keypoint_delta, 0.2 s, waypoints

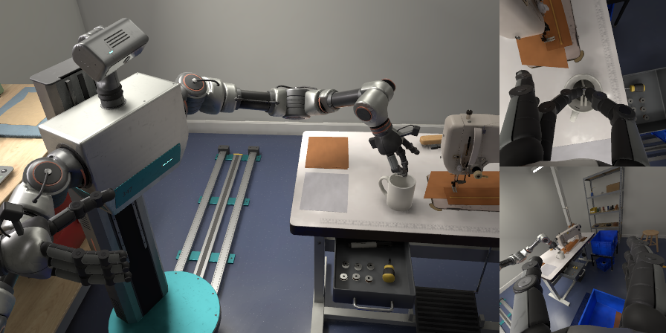R -247 477 521, 94 7 33, 32 12 -94, 126, tips 0 -75 145, 23 74 147, 0 74 147, -23 74 147. L 393 876 1144, 46 88 -15, -42 7 -91, 1, tips 0 12 144, 23 -84 143, 0 -6 146, -23 -79 144. Base. Camera 1115, -5 59 81, 100 8 0

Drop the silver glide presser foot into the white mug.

R500500500 L498528499502500506498500498t500491496i500496498m500515493r500500500 B500501500
